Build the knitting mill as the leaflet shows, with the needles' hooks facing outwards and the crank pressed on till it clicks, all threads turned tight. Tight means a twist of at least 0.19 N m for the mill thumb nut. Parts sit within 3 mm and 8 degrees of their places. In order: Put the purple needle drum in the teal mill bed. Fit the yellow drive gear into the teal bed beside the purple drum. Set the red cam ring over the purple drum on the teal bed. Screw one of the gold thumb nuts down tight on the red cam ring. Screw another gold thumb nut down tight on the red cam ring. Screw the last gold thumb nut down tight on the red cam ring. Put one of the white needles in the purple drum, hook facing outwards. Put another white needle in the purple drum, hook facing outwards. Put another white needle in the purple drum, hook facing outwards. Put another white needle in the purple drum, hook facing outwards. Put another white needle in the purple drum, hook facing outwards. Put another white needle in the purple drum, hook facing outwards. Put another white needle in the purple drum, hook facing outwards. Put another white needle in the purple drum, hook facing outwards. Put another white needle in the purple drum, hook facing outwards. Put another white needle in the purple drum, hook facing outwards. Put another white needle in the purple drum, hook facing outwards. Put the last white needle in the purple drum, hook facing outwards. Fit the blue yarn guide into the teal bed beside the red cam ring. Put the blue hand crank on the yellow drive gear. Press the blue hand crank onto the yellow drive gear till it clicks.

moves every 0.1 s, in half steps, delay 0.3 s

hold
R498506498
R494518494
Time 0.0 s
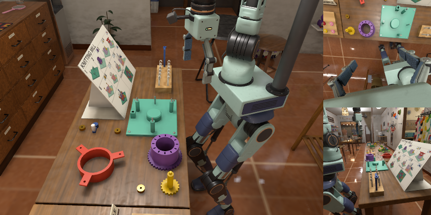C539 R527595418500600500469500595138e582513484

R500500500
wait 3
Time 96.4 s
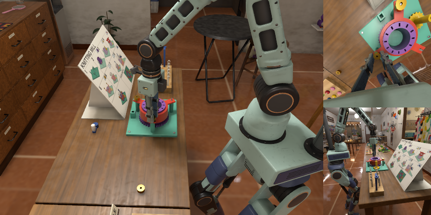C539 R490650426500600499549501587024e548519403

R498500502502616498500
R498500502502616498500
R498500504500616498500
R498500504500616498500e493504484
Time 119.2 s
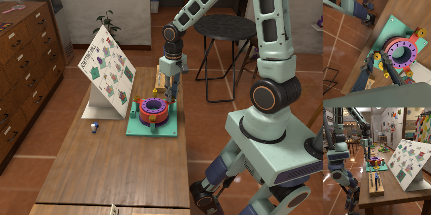C539 R510650458500600500426500432024e562519424

R500506500500610500500
R500506500500612500500
R500506500500614498500
R502506502500614498500
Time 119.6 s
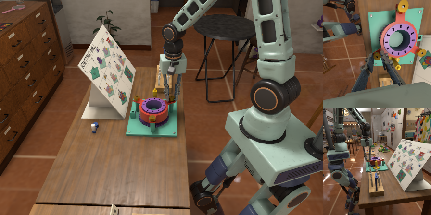C539 R510650458500600500400500493024e560518422

R502506502500612498500
R502506502500612498500
R502506502500614498500
R502506502500612498500
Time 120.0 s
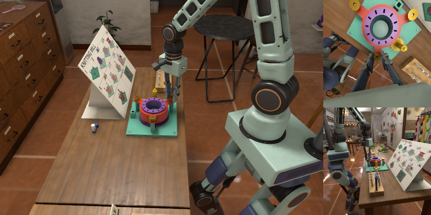C539 R510650458500600500428500569024e558518419

R502506502500614498500
R502506502500614498500
R502506502500614500500e492502494
R502506502500612500500
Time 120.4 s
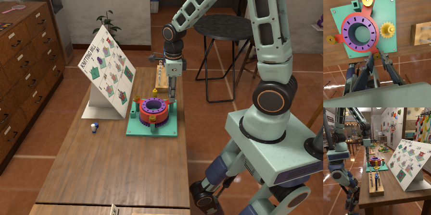C539 R509650458500600500502500600024e556518417

R502506502500612498500
R502506502500612498500
R502506502502612500500
R502506502502612500500
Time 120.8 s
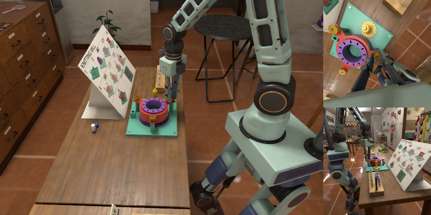C539 R510650458500600500575500566024e554519414

R502506502500612498500
R502504502500612498500
R502504502502612500500
R502504502502610500500
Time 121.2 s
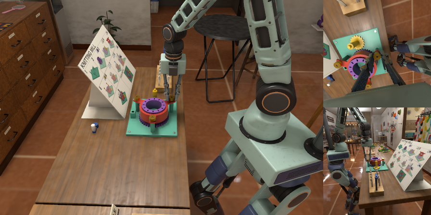C539 R510650457500600500599500489024e551519411

R500504502502604500500e485504489
R500504502502590500500
R500504502500568500500
R500504502500548500500
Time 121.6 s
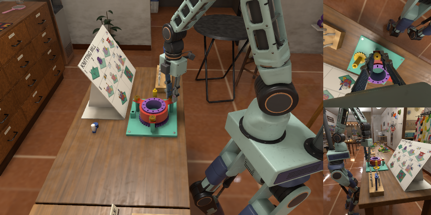C539 R510650457500600499559500420024e548520408

R500504504502524500500
hold
R500504504500502500500
hold
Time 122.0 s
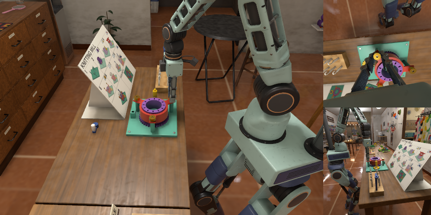C539 R510650457500600499512499401024e546520406

hold
R500504502502484500510
R500504502502464500508
R500504502500440500500
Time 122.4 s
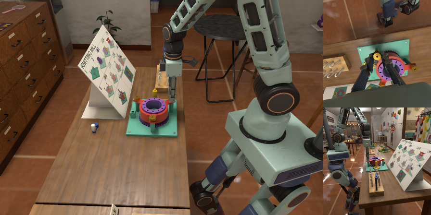C539 R510650457500600499508499400024e546520406

R502502502498420500500
R500500500500402500500
R500498500500390500500
R500500500500386500500
